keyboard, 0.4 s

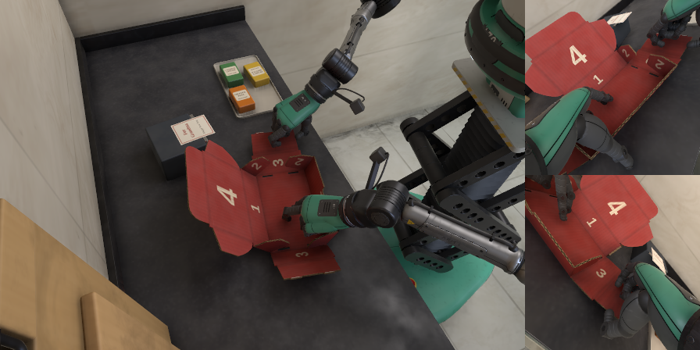R 60 722 661, -16 99 1, -85 -13 -52, 27, tips 15 18 107, 16 76 107, 6 44 75, -10 40 66, -22 39 60. L 116 725 442, 5 97 24, 98 1 -22, 96, tips 15 12 123, 24 -105 124, 6 -108 125, -10 -40 66, -21 -39 60. Base. Camera 743, 0 79 61, 100 0 0

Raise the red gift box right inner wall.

R> d2 r37 s24 i6 q1 j6 x1 L> x7 middle 0 1 0
